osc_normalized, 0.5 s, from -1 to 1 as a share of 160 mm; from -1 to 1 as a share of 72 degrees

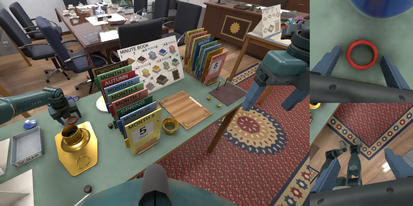R 340 -262 376, 0 0 -100, 0 -100 0, 85. L 585 449 16, 17 12 -98, 56 -83 0, 76. Base. Head 0 45. Camera 111 0 608, 71 0 -70, 0 -100 0

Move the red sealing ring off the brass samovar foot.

[0.000, 0.000, 0.000, 0.000, 0.000, 0.000, -0.54, 0.005, 0.000, -0.009, 0.000, 0.000, 0.000, 0.35, 0.000, 0.000, 0.000, 0.000, 0.000]
